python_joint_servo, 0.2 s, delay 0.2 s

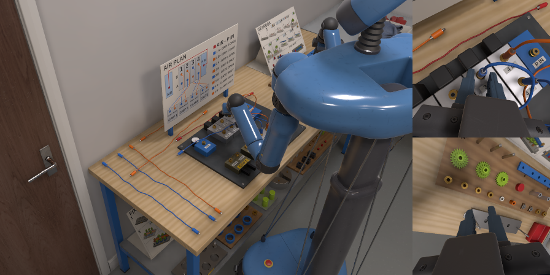R joints 10 44 86 -2 -109 -75, 694 -330 240, 34 -9 -94, 84 -42 34, 24. L joints 4 3 112 12 -78 -18, 574 203 75, 61 -16 -78, -26 -97 0, 24. Torso joints 695. Base. Camera -837 858 1279, 70 -26 -66, -34 -94 2
right.servo_j([0.173, 0.771, 1.494, -0.034, -1.909, -1.304])
right.gripper.move(0.024)
left.servo_j([0.067, 0.053, 1.949, 0.211, -1.357, -0.306])
left.gripper.move(0.024)
torso.move(0.695)
base.move(0.000, 0.000, 0.000)

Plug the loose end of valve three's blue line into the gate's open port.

right.servo_j([0.172, 0.771, 1.492, -0.034, -1.908, -1.304])
left.servo_j([0.103, 0.057, 2.182, 0.228, -1.593, -0.285])
